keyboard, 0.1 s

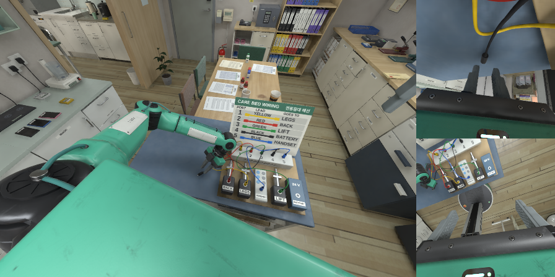R 380 157 173, 0 100 0, 91 0 -41, 110. L -21 694 330, -56 76 -33, 52 1 -86, 25. Base. Head 24 52. Camera 745, 0 79 61, 100 0 0

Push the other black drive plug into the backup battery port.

L> a5 f7 s2 q1
